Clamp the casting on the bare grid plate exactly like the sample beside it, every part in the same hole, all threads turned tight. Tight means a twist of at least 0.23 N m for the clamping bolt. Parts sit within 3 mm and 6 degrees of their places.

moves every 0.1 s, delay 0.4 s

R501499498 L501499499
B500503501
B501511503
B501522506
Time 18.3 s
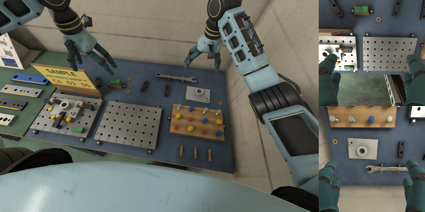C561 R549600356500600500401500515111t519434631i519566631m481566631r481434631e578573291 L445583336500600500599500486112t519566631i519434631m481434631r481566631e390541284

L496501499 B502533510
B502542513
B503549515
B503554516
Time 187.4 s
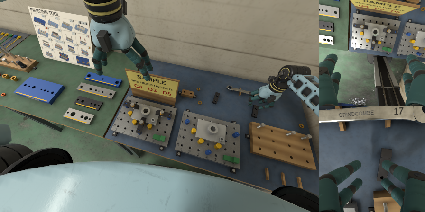C561 R631648337500600500594500465033t519475631i519525631m481525631r481475631e616571264 L479564314500600500599500486112t519566631i519434631m481434631r481566631e406526298

R509505493500505500500
R513509490500508500500
R515511489500509500500
R513512491500507500500
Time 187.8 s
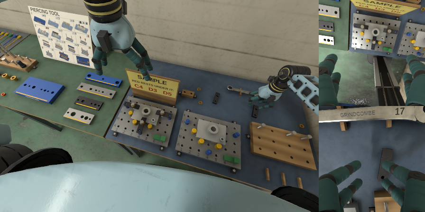C561 R631648337500600500594500465033t519475631i519525631m481525631r481475631e617571264 L479564314500600500599500486112t519566631i519434631m481434631r481566631e407526297

R509511493500505500500
R504507496
hold
hold
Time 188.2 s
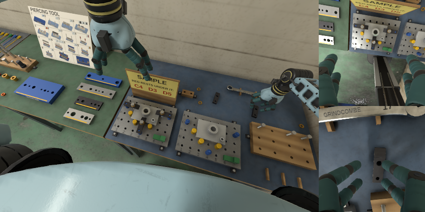C561 R635651334500600500591500458033t519475631i519525631m481525631r481475631e616572263 L479564314500600500599500486112t519566631i519434631m481434631r481566631e406526297

hold
R499505498
R499510498
R499514498
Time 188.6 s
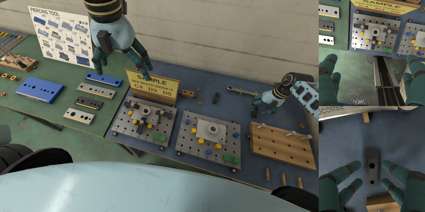C561 R638654333500600500589500454033t519475631i519525631m481525631r481475631e616573264 L479564314500600500599500486112t519566631i519434631m481434631r481566631e406526297

R499513499
R499508499
R499503499
hold
hold
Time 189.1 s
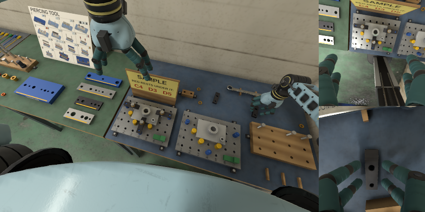C561 R638658333500600500589500454033t519475631i519525631m481525631r481475631e614575265 L479564314500600500599500486112t519566631i519434631m481434631r481566631e406526298

hold
Rt500505500i500495500m500495500r500506500
Rt500503500i500498500m500497500r500503500
Rt500509498i500486496m500486496r500515496
Rt500517494i500474490m500474490r500527489
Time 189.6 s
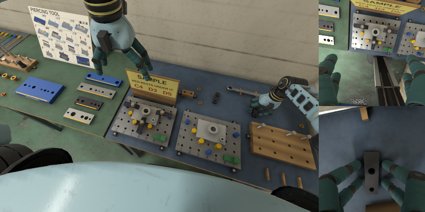C561 R638660333500600500589500454033t519475631i519525631m481525631r481475631e613576266 L479564314500600500599500486112t519566631i519434631m481434631r481566631e406526298

Rt500522490i500467483m500467483r500534482
Ri500471485r500531484
Rt500519492m500471485
hold
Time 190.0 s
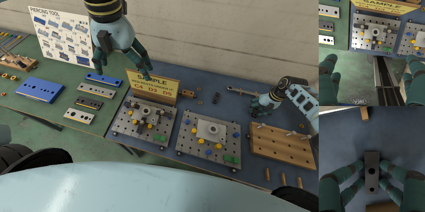C561 R638660332500600500589500454021t519481630i519518630m481518630r481481630e613576266 L479564314500600500599500486112t519566631i519434631m481434631r481566631e407526298

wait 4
R498497498
R497488497500498500500
R492479494500493500500
R480473485500480500500
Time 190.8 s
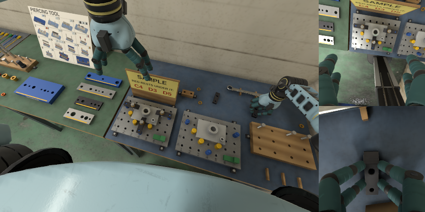C561 R638660332500600500589500454017t519483629i519516629m481517629r481483630e613576266 L479564314500600500599500486112t519566631i519434631m481434631r481566631e406526297

R465472475500466500500
R454476466500455500500
R448480463500449501500
R446484461499446501500
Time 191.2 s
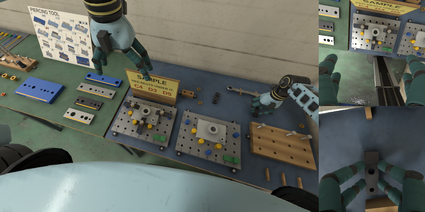C561 R636656331500600500591500459017t518483629i519516629m481517629r481483630e615574263 L479564314500600500599500486112t519566631i519434631m481434631r481566631e406526297

R446485461499445501500
R446485461499445501500
R446486462499445501500
R448488463498447501500
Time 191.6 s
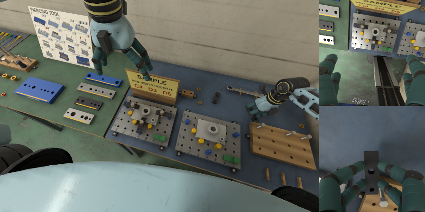C561 R621648321501600501599499513017t518483629i519516629m481517629r481483630e625568249 L479564314500600500599500486112t519566631i519434631m481434631r481566631e406526298

R452491465498451501500
R462498473499461501500
R473504481499473501500
R485505490499485500500
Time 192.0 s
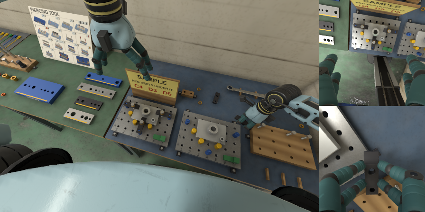C561 R602643307501600501569499572017t518483629i519516629m481517629r481483630e628563240 L479564315500600500599500486112t519566631i519434631m481434631r481566631e406526298

R493502495
hold
R499499499500500501500
hold
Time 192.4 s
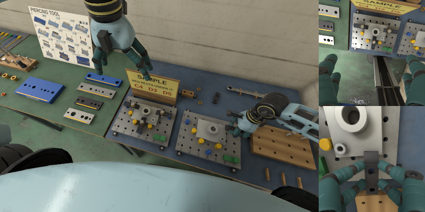C561 R590643298500600500531500595017t518483629i519516629m481517629r481483630e629562238 L479564315500600500599500486112t519566631i519434631m481434631r481566631e407526298

hold
hold
R499501499500501500500
R499503499500502500500t500517493i500471484m500470484
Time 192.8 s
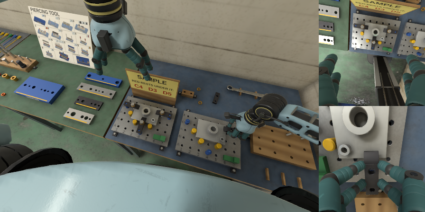C561 R589643298500600500528500596017t518483629i519516629m481517629r481483630e629563238 L479564315500600500599500486112t519566631i519434631m481434631r481566631e406526298

R499504499
R500504499
R500504499
R499505499
R499505499
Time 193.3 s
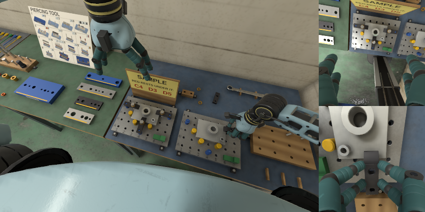C561 R589644298500600500529500596017t518483629i519516629m481517629r481483630e629563238 L479564315500600500599500486112t519566631i519434631m481434631r481566631e406526298

R499505499
R499504499
R499504499
hold
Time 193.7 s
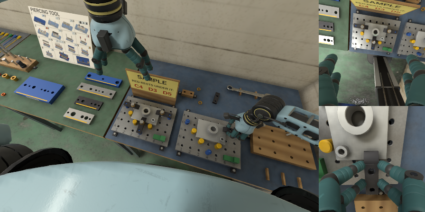C561 R589646298499600500530500595017t518483629i519516629m481517629r481483630e629564238 L479564315500600500599500486112t519566631i519434631m481434631r481566631e406526298

hold
hold
Rt500509497i500484494m500484494r500516494
Rt500501500i500501500m500499500r500499500
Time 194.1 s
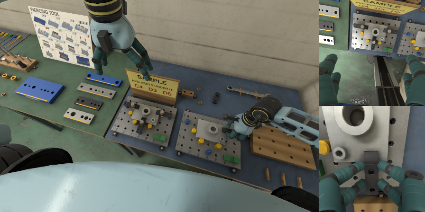C561 R589648298499600500530500595017t518483629i519516629m481517629r481483630e628564239 L479564315500600500599500486112t519566631i519434631m481434631r481566631e406526298

Rt500498500i500502500m500502500r500498500
Rt500497500i500503500m500503500r500497500
R500501499
hold
Rt500501500
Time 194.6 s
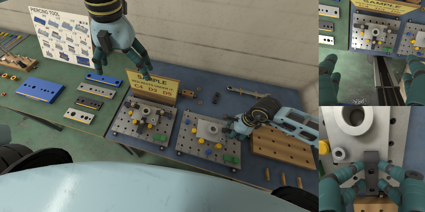C561 R589648298500600500530500595020t518481630i519518630m481518630r481482630e628565239 L479564315500600500599500486112t519566631i519434631m481434631r481566631e407526298

Ri500502500
R500495500500501499500
R500485502500503499500
R499481514500512500500
R499484531500528500500
R498493548500542500500t500497501i500502501m500503501r500498501
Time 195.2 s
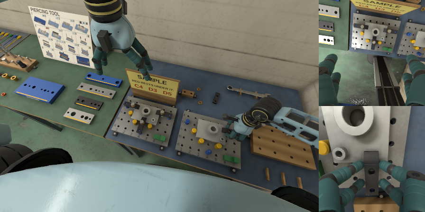C561 R589648298499600500530500595023t518480629i519520629m481520630r481479630e628565239 L479564315500600500599500486112t519566631i519434631m481434631r481566631e407526298

R498501557500550500500t500496501i500503501m500504501r500497501e482519544
R498506561501554500500t500496501i500504501r500496501
R499508562501555499500i500503501
R499509561501555499500m500502500
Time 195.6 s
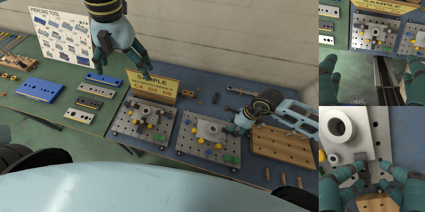C561 R589643305500600500550501587024t518480629i519521629m481520630r481479630e628565241 L479564315500600500599500486112t519566631i519434631m481434631r481566631e407526298

R498509560501555499500t500499500
R498511559502553499500
R498514556502550499500
R499516546502541498500
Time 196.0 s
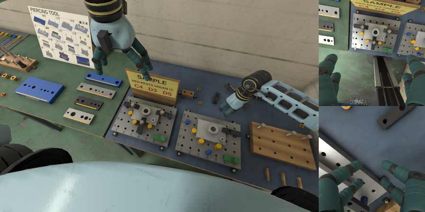C561 R589645327499600499593501538032t518476631i519524630m481524631r481476631e620572256 L479564315500600500599500486112t519566631i519434631m481434631r481566631e407526297

R499518531501529498500
R499515516501516498500
R500509506502507499500
hold
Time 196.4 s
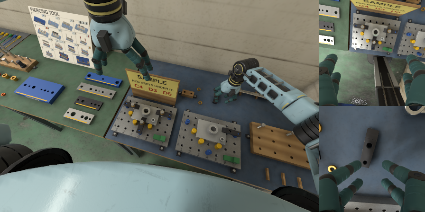C561 R588650348499600499597501475033t518475631i519525631m481525631r481475631e606577273 L479564314500600500599500486112t519566631i519434631m481434631r481566631e407526297

hold
hold
hold
hold
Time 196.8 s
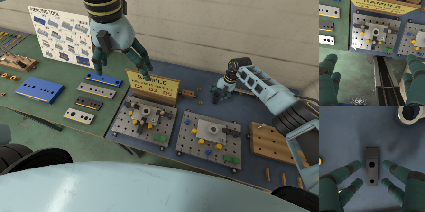C561 R588655354500600499590500456033t518475631i519525631m481525631r481475631e596578280 L479564314500600500599500486112t519566631i519434631m481434631r481566631e407526297

hold
R500499499
R501499499
hold
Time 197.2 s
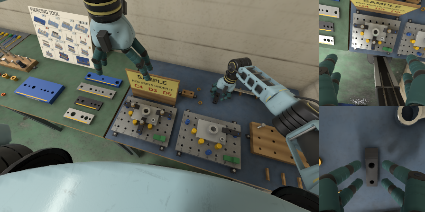C561 R588655354500600500590500456033t518475631i519525631m481525631r481475631e596578280 L479564314500600500599500486112t519566631i519434631m481434631r481566631e407526297

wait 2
R499505499
R499510499
R499513499
R499512499
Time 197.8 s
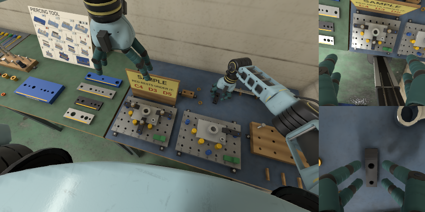C561 R588655354500600500590500456033t518475631i519525631m481525631r481475631e596578280 L479564314500600500599500486112t519566631i519434631m481434631r481566631e407526297

R499508498
R500503498
hold
hold
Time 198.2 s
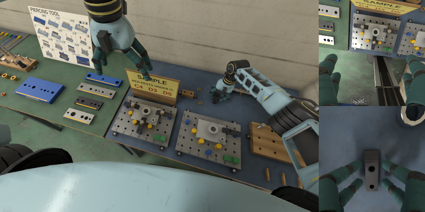C561 R588658354500600500590500456033t518475631i519525631m481525631r481475631e594579281 L479564314500600500599500486112t519566631i519434631m481434631r481566631e407526297

hold
Rt500505500i500495500m500495500r500506500
Rt500503500i500497500m500498500r500503500
Rt500508498i500486496m500486496r500515496
Rt500516494i500474490m500474490r500527489
Rt500522491i500467484m500467484r500534483
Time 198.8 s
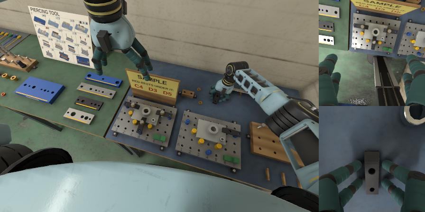C561 R588660354500600500590500456033t518475631i519525631m481525631r481475631e593580281 L479564314500600500599500486112t519566631i519434631m481434631r481566631e407526297

hold
hold
hold
hold
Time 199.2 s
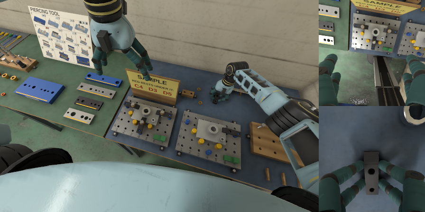C561 R588660354500600500590500456019t518482629i519517629m481518629r481482630e593580281 L479564314500600500599500486112t519566631i519434631m481434631r481566631e407526297

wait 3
R499497498
R499488498
R499477499
R500461499
R499450496
R497443489500499500500
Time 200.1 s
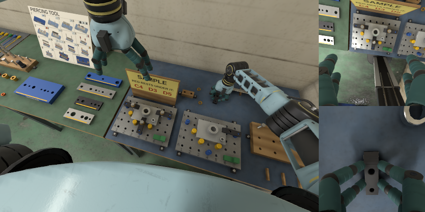C561 R588660354500600500590500456017t518482629i519516629m481517629r481483630e593580281 L479564314500600500599500486112t519566631i519434631m481434631r481566631e407526297

R493444480499498500500
R488454466499498500500
R483467454499497500500
R479482444499496501500
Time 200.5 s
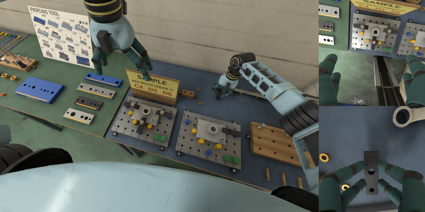C561 R588646354500600501590500456017t518482629i519516629m481517629r481483630e599576279 L479564314500600500599500486112t519566631i519434631m481434631r481566631e406526297

R478492441499496501500
R477498439498496501500
R477499439498496501500
R477499439498496500500
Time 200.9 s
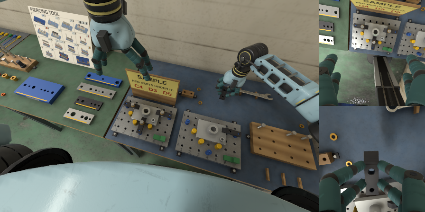C561 R583631342501600502591500459017t518482629i519516629m481517629r481483630e611572271 L479564314500600500599500486112t519566631i519434631m481434631r481566631e406526297

R477499439498496500500
R477500439499496500500
R477501439499496501500
R477506440499496501500
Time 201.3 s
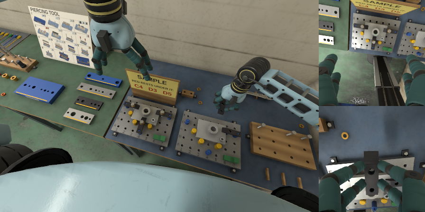C561 R576630321500600501593500463017t518482629i519516629m481517629r481483630e619571259 L479564314500600500599500486112t519566631i519434631m481434631r481566631e406526297

R478512443498496501500
R482523453
R486530466499498501500
R492529480
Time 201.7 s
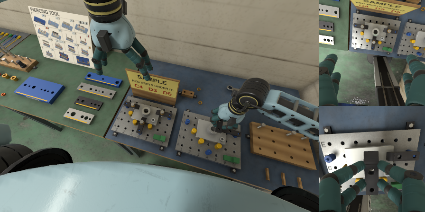C561 R568630300501600502595500468017t518482629i519516629m481517629r481483630e624569249 L479564315500600500599500486112t519566631i519434631m481434631r481566631e407526298

R496522490
R499512496
hold
R499500499
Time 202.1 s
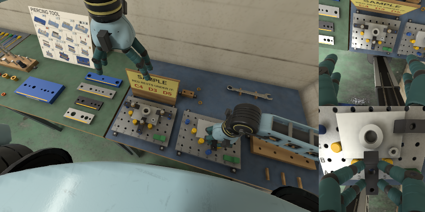C561 R562639284500600500596500471017t518482629i519516629m481517629r481483630e626571244 L479564315500600500599500486112t519566631i519434631m481434631r481566631e407526298

hold
hold
R500500499
R500502500
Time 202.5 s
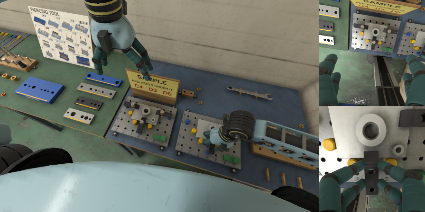C561 R562643283500600500596500471017t518482629i519516629m481517629r481483630e625573243 L479564315500600500599500486112t519566631i519434631m481434631r481566631e407526298

R500504500500501500500
R500504499
R500504499
R500504499
R500505499
R499505499
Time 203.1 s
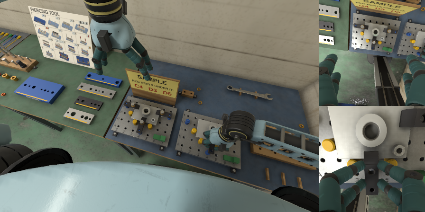C561 R562644283500600500596500471017t518482629i519516629m481517629r481483630e625573243 L479564315500600500599500486112t519566631i519434631m481434631r481566631e407526298

R499505499
R499504499
R500503499
hold
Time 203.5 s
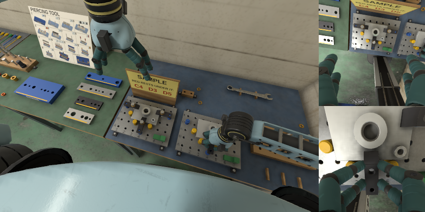C561 R562646283500600500596500470017t518482629i519516629m481517629r481483630e625574243 L479564315500600500599500486112t519566631i519434631m481434631r481566631e407526298

hold
hold
R500500499t500509497i500484494m500485494r500516494
Rt500499500i500499500m500499500r500499500
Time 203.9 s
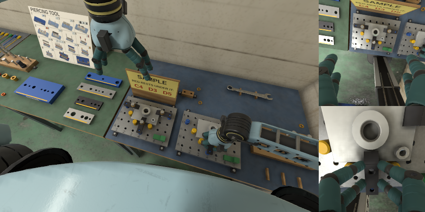C561 R562648283500600500596500470017t518483629i519516629m481517629r481483630e624575243 L479564315500600500599500486112t519566631i519434631m481434631r481566631e407526298

Rt500498500i500502500m500502500r500498500
Rt500497500i500503500m500503500r500497500
hold
Ri500502500
hold
Rt500501500i500502500
R499494499
R499485500i500502500
R496472505501498500500t500499500i500503500m500502500r500498500
R490462513500496499500t500497501i500503501m500503501r500497501
R485455523500494499500t500496501i500503501m500504501r500497501
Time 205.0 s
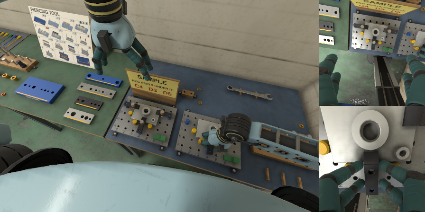C561 R562648283500600500596500470024t518479630i519519629m481520630r481479630e624575243 L479564315500600500599500486112t519566631i519434631m481434631r481566631e407526298

R480453530500493500500t500497501r500497501
R478452534500492500500t500498501i500502501
R476452535500491500500
R476452536500491500500
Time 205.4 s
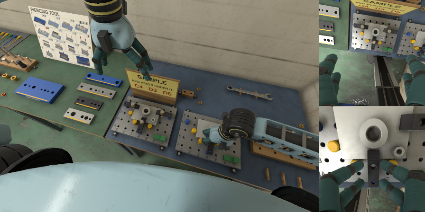C561 R560640285500600501596500472027t518479630i519522630m481521630r481478630e624573245 L479564315500600500599500486112t519566631i519434631m481434631r481566631e407526298

R475453536500491500500e475489546
R476454535500491500500e476477545
R477458534500491500500e478466541
R480466530500492500500e481466533
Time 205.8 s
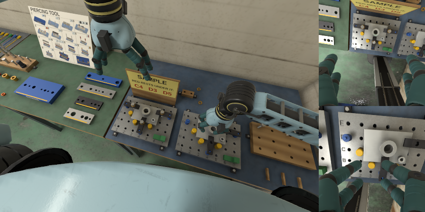C561 R553623297500600501598500481033t518475631i519524631m481524630r481476631e619574258 L479564315500600500599500486112t519566631i519434631m481434631r481566631e407526298

R485479523500494500500e485473523
R490490514501496500500e491483513
R496496507
hold
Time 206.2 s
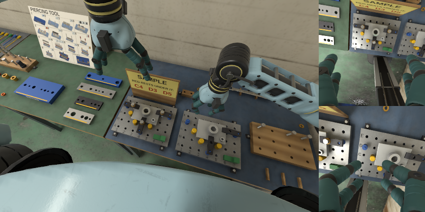C561 R545607309500600500600500493033t518475631i519525631m481524630r481475631e611567274 L479564314500600500599500486112t519566631i519434631m481434631r481566631e407526298

hold
hold
hold
B503501500
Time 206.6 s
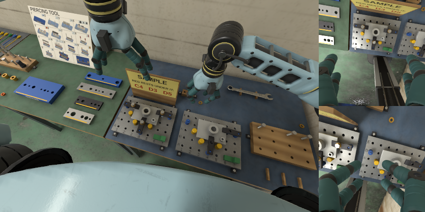C561 R541601316501600500600499499033t518475631i519525631m481524630r481475631e607559280 L479564314500600500599500486112t519566631i519434631m481434631r481566631e407526297

B513504500
B526509500
R499502503499500500500 B535512500
B538513500
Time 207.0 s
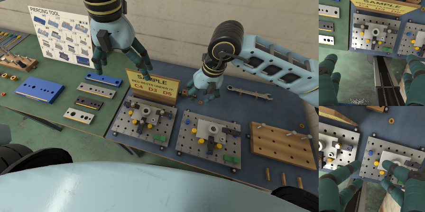C561 R541601317500600501600500499033t518475631i519525631m481524630r481475631e607559280 L479564314500600500599500486112t519566631i519434631m481434631r481566631e407526297

R498501503 B535512500
B527510500
B514505500
hold
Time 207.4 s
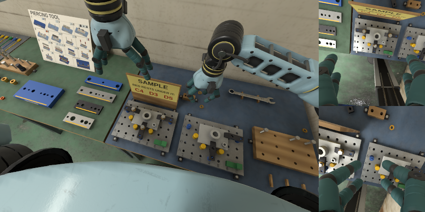C561 R541601318500600501600500499033t518475631i519525631m481524630r481475631e606559282 L479564315500600500599500486112t519566631i519434631m481434631r481566631e406526300

hold
hold
hold
hold
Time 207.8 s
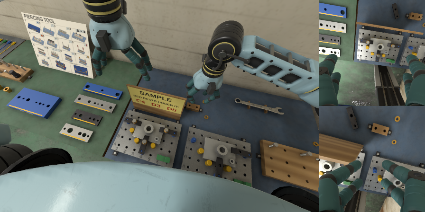C561 R541601315500600499600500499033t518475631i519525631m481524630r481475631e607559277 L479564313500600499599499486112t519566631i519434631m481434631r481566631e407526294

hold
hold
hold
hold
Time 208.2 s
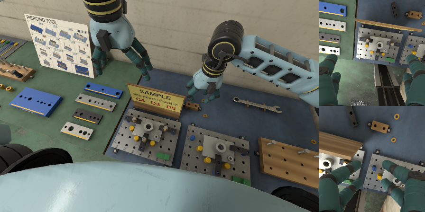C561 R540601317500600500600500499033t518475631i519525631m481524630r481475631e606559281 L479564315500600500599500486112t519566631i519434631m481434631r481566631e407526299

hold
hold
R504505507500499500500
R509511515500498500500
